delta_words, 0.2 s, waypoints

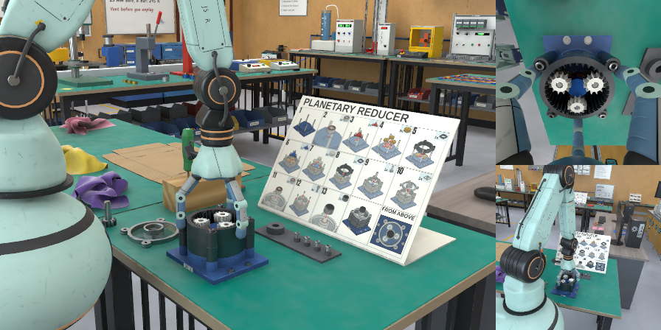R -56 369 921, 0 100 0, 98 0 18, 120, tips 0 -69 147, 59 34 147, -59 34 147. Base. Camera 452, 0 27 96, 100 0 0

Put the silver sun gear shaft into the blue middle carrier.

R up 19 close 18t500512500i490495500m510495500
